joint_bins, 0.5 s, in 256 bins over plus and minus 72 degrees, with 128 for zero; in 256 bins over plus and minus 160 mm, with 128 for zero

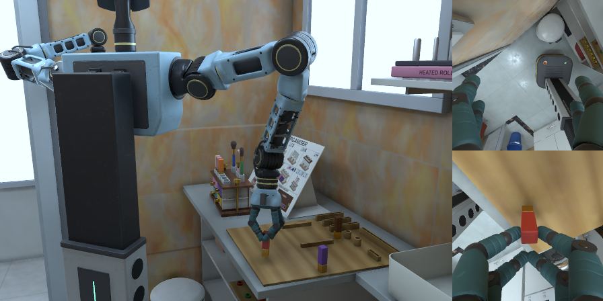R joints 33 113 -110 133 -131 36 -54, 59 -419 93, -21 -1 -98, 6 -100 0, 14, tips 18 -13 130, 19 17 131, -19 6 131, -19 -5 131. L joints 147 82 -122 122 110 -107 131, 352 335 451, 0 0 -100, 0 -100 0, 112, tips 19 66 131, 19 -66 131, -19 -66 131, -19 66 131. Torso joints 860. Base. Camera -952 -696 568, 91 35 -21, 36 -93 -1

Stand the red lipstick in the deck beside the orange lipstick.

138 113 160 126 158 162 120 1 128 128 128 128 128 128 128 128 128 128 128 128 128 128 128 128 128 128 128 255 128 128 128 128 128 128 128 128 128 128 128 128 128 128 128 128
